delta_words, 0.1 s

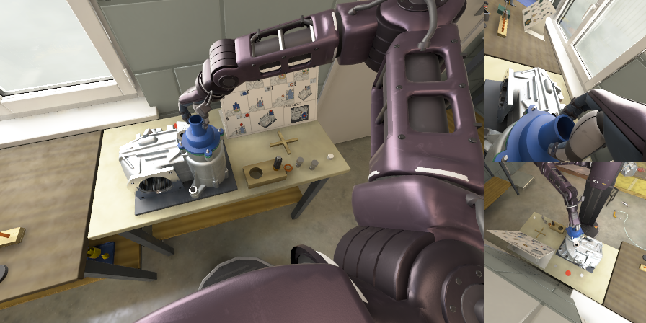R -120 368 366, -2 100 -1, -88 -1 48, 34, tips 13 16 105, 19 63 106, 6 62 106, -9 36 47, -18 35 43. Base. Head -20 57. Camera 1348, 0 84 55, 100 0 0

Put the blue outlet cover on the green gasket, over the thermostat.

R right 0 open 12t500491499i500508499m500509499r500500501l500499501 B500500500
